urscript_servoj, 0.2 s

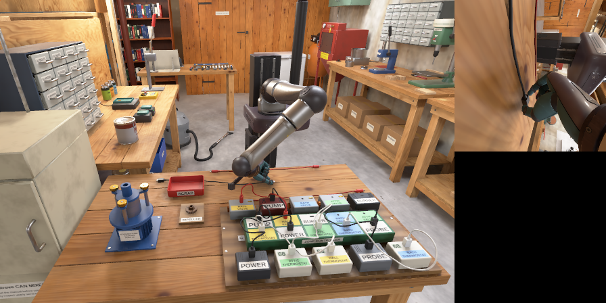R joints -5 82 -48 95 -129 -98 -91, 322 -83 16, 1 76 -65, -100 1 -1, 14, tips 15 26 124, 15 67 125, 6 44 74, -10 40 66, -21 39 59. Torso joints 773. Base. Camera 1284 -422 670, -88 14 -45, 16 99 -1
servoj([-0.0827, 1.4278, -0.8446, 1.6550, -2.2509, -1.7150, -1.5956])
rq_move(217)
set_thumb([0.015, 0.026, 0.124])
set_index([0.015, 0.067, 0.125])
set_middle([0.006, 0.044, 0.074])
set_ring([-0.010, 0.040, 0.066])
set_little([-0.021, 0.039, 0.059])
set_torso([0.773])
set_base([0.000, 0.000, 0.0000])

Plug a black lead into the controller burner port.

servoj([-0.0815, 1.4329, -0.8420, 1.6522, -2.2473, -1.7115, -1.5952])
rq_move(218)
set_index([0.015, 0.068, 0.125])
set_little([-0.021, 0.040, 0.059])
set_base([0.000, 0.000, 0.0001])
